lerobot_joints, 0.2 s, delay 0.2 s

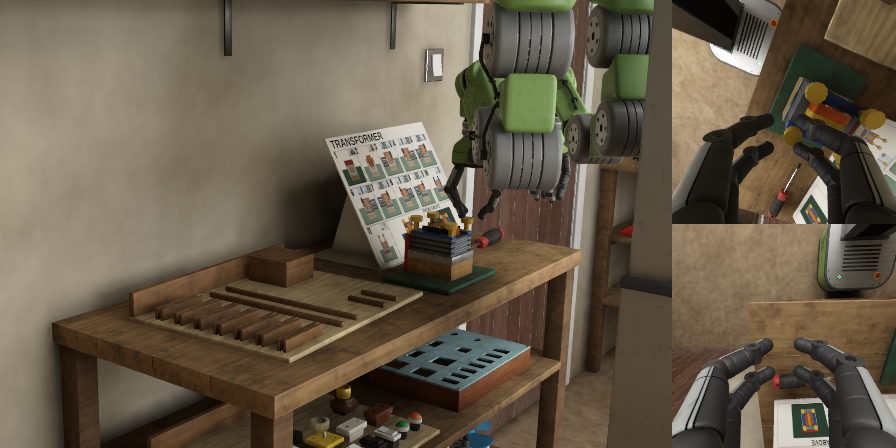R joints 51 -24 88 49 60 -148 -80, 332 -504 135, 0 0 -100, 0 100 0, 22, tips 18 -19 147, 18 19 147, -18 19 147, -18 -19 146. L joints -54 -2 82 29 54 -140 -50, 352 -183 146, 0 0 -100, 93 38 0, 23, tips 19 20 146, 18 -19 147, -18 -19 146, -18 19 147. Torso joints 761. Base. Camera -513 1476 536, 57 -79 -22, -81 -59 2
{"right_j1.pos": 50.5, "right_j2.pos": -23.6, "right_j3.pos": 87.5, "right_j4.pos": 49.0, "right_j5.pos": 60.4, "right_j6.pos": -148.4, "right_j7.pos": -79.9, "right_grip.pos": 18, "right_thumb_x.pos": 18.3, "right_thumb_y.pos": -19.1, "right_thumb_z.pos": 146.7, "right_index_x.pos": 18.4, "right_index_y.pos": 19.2, "right_index_z.pos": 146.5, "right_middle_x.pos": -18.4, "right_middle_y.pos": 19.0, "right_middle_z.pos": 146.9, "right_ring_x.pos": -18.4, "right_ring_y.pos": -18.8, "right_ring_z.pos": 146.4, "left_j1.pos": -54.4, "left_j2.pos": -2.2, "left_j3.pos": 82.1, "left_j4.pos": 28.7, "left_j5.pos": 53.8, "left_j6.pos": -139.6, "left_j7.pos": -49.8, "left_grip.pos": 18, "left_thumb_x.pos": 18.7, "left_thumb_y.pos": 19.7, "left_thumb_z.pos": 146.4, "left_index_x.pos": 18.4, "left_index_y.pos": -18.9, "left_index_z.pos": 146.5, "left_middle_x.pos": -18.4, "left_middle_y.pos": -19.4, "left_middle_z.pos": 146.4, "left_ring_x.pos": -18.4, "left_ring_y.pos": 19.3, "left_ring_z.pos": 146.5, "t1.pos": 761.0, "forward.pos": 0.0, "left.pos": 0.0, "turn_left.pos": 0.0}

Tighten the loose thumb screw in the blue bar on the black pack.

{"right_j1.pos": 50.5, "right_j2.pos": -23.6, "right_j3.pos": 88.0, "right_j4.pos": 48.7, "right_j5.pos": 60.7, "right_j6.pos": -148.8, "right_j7.pos": -79.6, "right_grip.pos": 18, "right_thumb_x.pos": 18.3, "right_thumb_y.pos": -19.9, "right_thumb_z.pos": 146.3, "right_index_x.pos": 18.4, "right_index_y.pos": 19.5, "right_index_z.pos": 146.6, "right_middle_x.pos": -18.4, "right_middle_y.pos": 19.1, "right_middle_z.pos": 146.6, "right_ring_x.pos": -18.4, "right_ring_y.pos": -18.9, "right_ring_z.pos": 147.0, "left_j1.pos": -54.1, "left_j2.pos": -2.9, "left_j3.pos": 87.8, "left_j4.pos": 21.3, "left_j5.pos": 50.6, "left_j6.pos": -135.0, "left_j7.pos": -0.1, "left_grip.pos": 18, "left_thumb_x.pos": 18.7, "left_thumb_y.pos": 19.8, "left_thumb_z.pos": 146.4, "left_index_x.pos": 18.4, "left_index_y.pos": -19.4, "left_index_z.pos": 146.3, "left_middle_x.pos": -18.4, "left_middle_y.pos": -19.6, "left_middle_z.pos": 146.4, "left_ring_x.pos": -18.4, "left_ring_y.pos": 19.5, "left_ring_z.pos": 146.5, "t1.pos": 758.8, "forward.pos": 0.0, "left.pos": -0.1, "turn_left.pos": 0.0}
